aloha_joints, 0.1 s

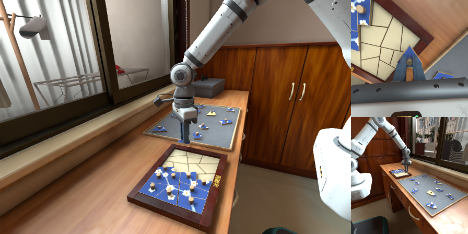R joints -19 36 103 0 41 -34, 566 176 75, -1 0 -100, 80 -60 -1, 12. Torso joints 485. Camera 289 633 369, 53 -76 -37, -83 -56 -3
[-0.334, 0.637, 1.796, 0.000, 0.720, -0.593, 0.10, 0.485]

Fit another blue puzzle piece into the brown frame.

[-0.434, 0.684, 1.700, 0.004, 0.765, -0.683, 0.00, 0.485]
